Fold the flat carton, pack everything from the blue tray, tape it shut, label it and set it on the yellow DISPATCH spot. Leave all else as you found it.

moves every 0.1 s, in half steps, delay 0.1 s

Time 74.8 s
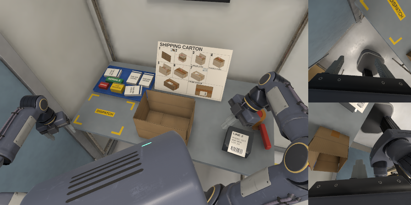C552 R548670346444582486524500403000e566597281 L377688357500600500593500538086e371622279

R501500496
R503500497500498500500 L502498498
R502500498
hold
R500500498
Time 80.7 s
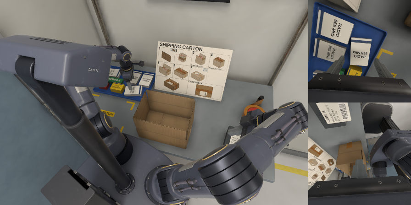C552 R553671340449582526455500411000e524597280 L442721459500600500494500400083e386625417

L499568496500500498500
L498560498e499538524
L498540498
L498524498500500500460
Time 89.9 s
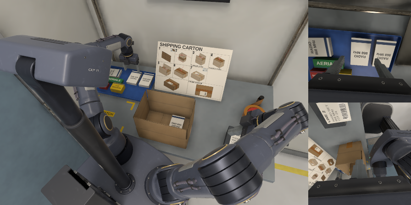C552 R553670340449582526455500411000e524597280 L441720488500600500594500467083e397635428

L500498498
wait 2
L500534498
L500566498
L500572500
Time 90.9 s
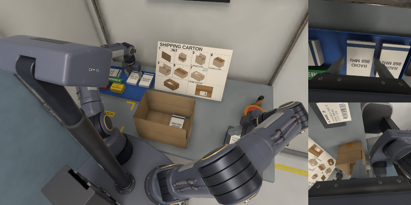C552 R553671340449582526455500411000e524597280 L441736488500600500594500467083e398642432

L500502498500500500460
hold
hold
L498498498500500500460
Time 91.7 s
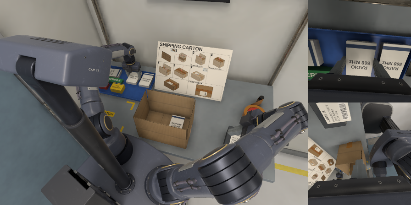C552 R553671340449582526455500411000e524597280 L441734488500600500594500467071e398641432

L530404431500498500500
L539410414
L541414409
L543414409
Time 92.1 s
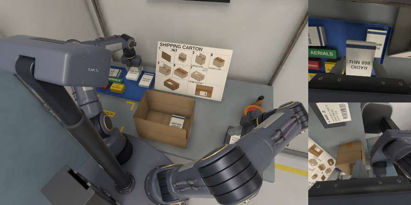C552 R553671340449582526455500411000e524597280 L447713475500600501595500467071e397625422

L543414407e500446445
L541416407e499452447
L541418405
L544430401
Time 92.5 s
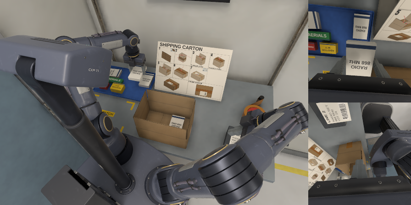C552 R553670340449582526455500411000e524597280 L456694455500600501595500467071e397612409

L550448394
L554470385
L555490379
L554500377e517490489
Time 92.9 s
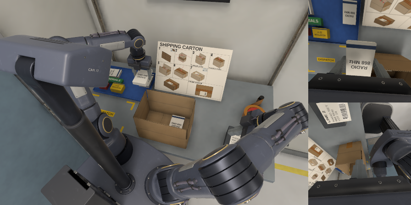C552 R553671340449582526455500411000e524597280 L467683432500600501595500467071e399604398

L553502379e520496500
L553502379e530500511
L552502386
L532502427498498500500
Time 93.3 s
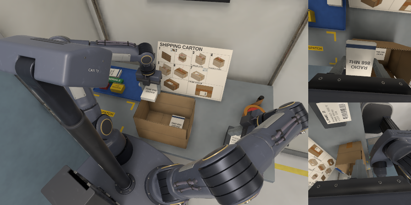C552 R553671340449582526455500411000e524597280 L478684406500600501595501468071e404603397

hold
hold
L498498500500500498500
hold
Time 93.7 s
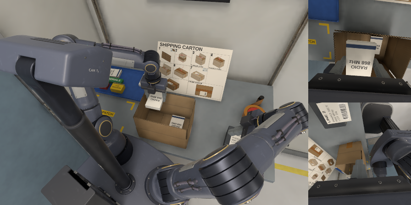C552 R553671340449582526455500411000e524597280 L483684397500600500595500468071e408603399

hold
L498498500
hold
L496498501
hold
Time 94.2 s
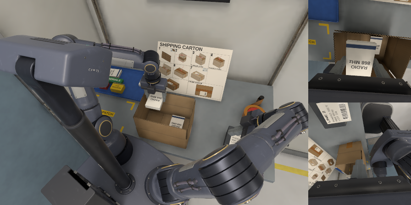C552 R553671340449582526455500411000e524597280 L483684397500600500595500468071e408603399

hold
hold
L498546500
L498592500
L498610500
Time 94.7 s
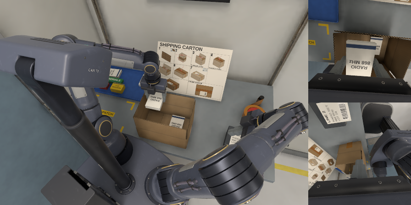C552 R553670340449582526455500411000e524597280 L482688397500600500595500468071e409603400

L498612500e547538557
L498610498e551544558
L498612498e556546551
L498610500e562550546
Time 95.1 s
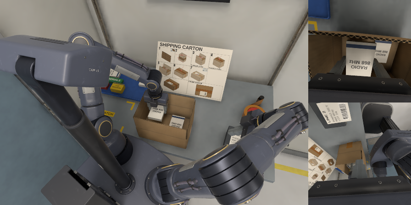C552 R553671340449582526455500411000e524597280 L482713398500600500595500468071e419611412

L496606499e562552542
L497572497
L497542497500500500514
L498516500500500500512
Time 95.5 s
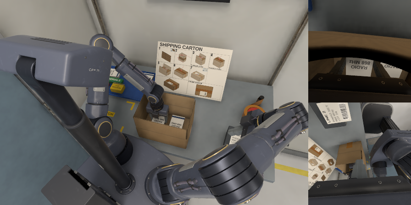C552 R553671340449582526455500411000e524597280 L482735398500600500595500468071e431621421

hold
hold
hold
L498500500
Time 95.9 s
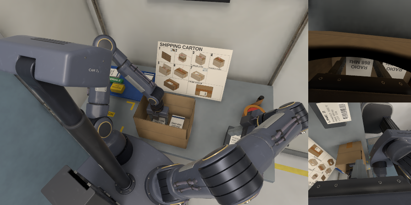C552 R553671340449582526455500411000e524597280 L482737398500600500595500468083e433623421

hold
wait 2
L498444500
L498388500
L498366498e423438448
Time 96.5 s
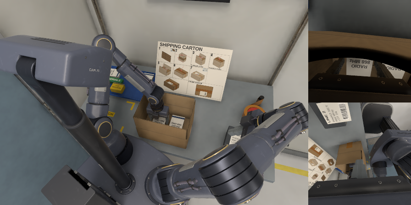C552 R553671340449582526455500411000e524597280 L482733398500600500595500468083e430620420

L498370498e430450448
L500368500e437456443
L496366501e440460438
L478380516e438464435
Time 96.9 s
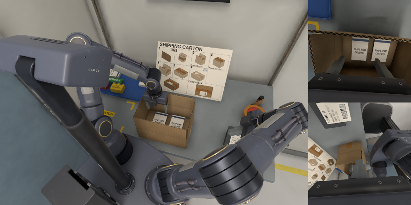C552 R553671340449582526455500411000e524597280 L482704398500600500595500468083e414608407

L459396538e437468431
L435434564e440474429
L416472584e449482432
L406498594e463486443
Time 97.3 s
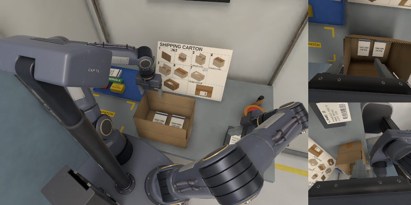C552 R553671340449582526455500411000e524597280 L475683406500600500595500468083e401601392

L404510592e476490458
L407524590502502500500
L411538589502502500504
L416552582
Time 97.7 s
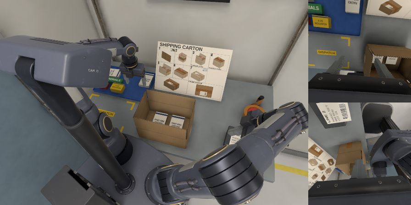C552 R553671340449582526455500411000e524597280 L455685426500600500595499468083e395599383

L419564579502500500506
L419572579
L424572575
L424574574e474544564
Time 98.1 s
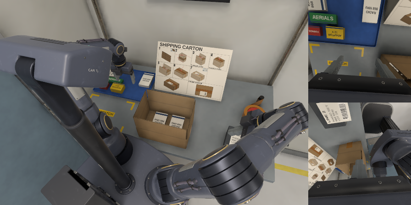C552 R553671340449582526455500411000e524597280 L437698444501600500594499467089e393602391

L424574575502500502505
L422576577
L430568569
L456544542
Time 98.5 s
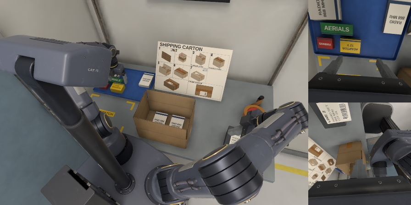C552 R553670340449582526455500411000e524597280 L421715461500600500594500467094e387613405

L487514513
hold
hold
L500498498
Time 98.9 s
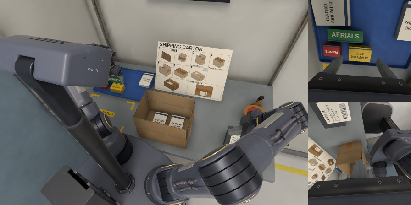C552 R553670340449582526455500411000e524597280 L415720466500600500594500467094e385617409

hold
L500498498
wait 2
L501498496
hold
L500498498
L500518498500502498500
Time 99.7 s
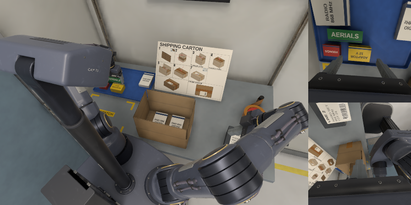C552 R553671340449582526455500411000e524597280 L415720466500600500595501467094e386617409

L501550496
L499568496
L500566498
L498550498500500500500
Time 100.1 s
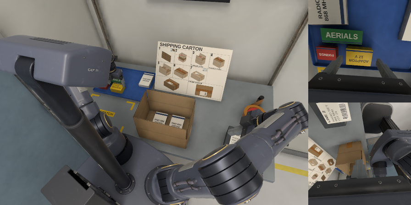C552 R553671340449582526455500411000e524597280 L415730466500600500594500467094e385621413

L498530498
L500514500500500500460
L500504498500500500460
L500500498500500500460
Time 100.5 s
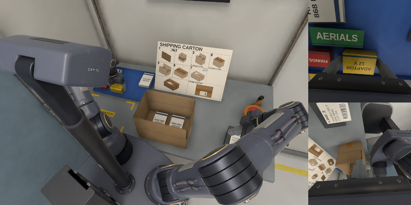C552 R553670340449582526455500411000e524597280 L415738466500600500594500467094e385625417

L498498498500500500460
L498498498500500500460
L498498498500500500490
L501474496500500500490e494490489
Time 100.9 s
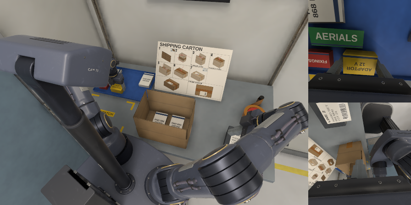C552 R553671340449582526455500411000e524597280 L415738466500600500594500466080e385626417

L503430495500500500490e497466467
L519404480e507446450
L542404456e516438444
L558414439500500500500e523442444
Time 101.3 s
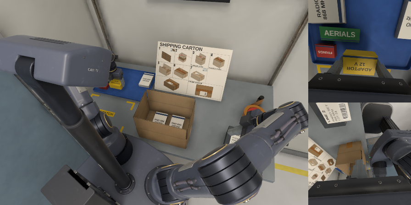C552 R553670340449582526455500411000e524597280 L418723463500600500594500467080e385619410

L566416431e525444440
L567420429e523452442
L569420427
L569420427
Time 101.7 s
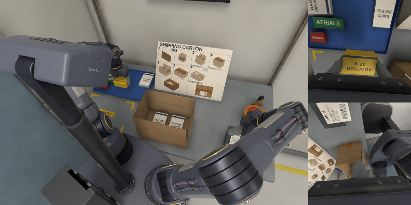C552 R553670340449582526455500411000e524597280 L432705448500600501594500467080e390606397

L571418428500498500500
L571426428
L574432424
L578446417
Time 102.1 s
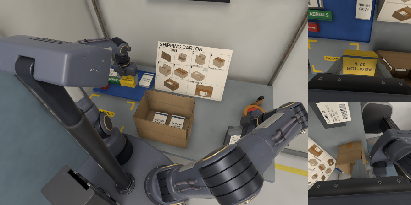C552 R553671340449582526455500411000e524597280 L448689432500600501595501467080e394599385

L585468412
L585488412
L588498409
L590502409498500498500e534520567
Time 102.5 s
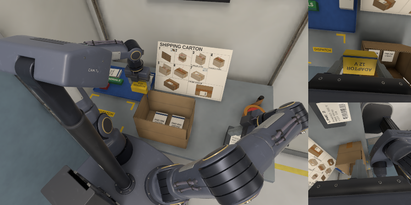C552 R553671340449582526455500411000e524597280 L466683414499600501595501467080e397599385

L588504409
L567502427
L533500462
hold
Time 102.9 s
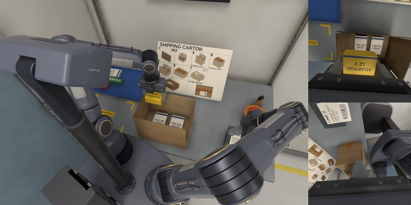C552 R553671340449582526455500411000e524597280 L482684397500600501595500467080e406602398

hold
L498498502
L498520500
L497560495
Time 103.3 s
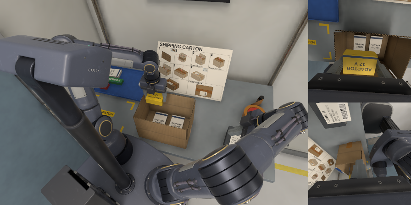C552 R553671340449582526455500411000e524597280 L482684397500600500595500468080e407603398

L497590493
L497598497
L496600499e542534552
L498600498e548540553
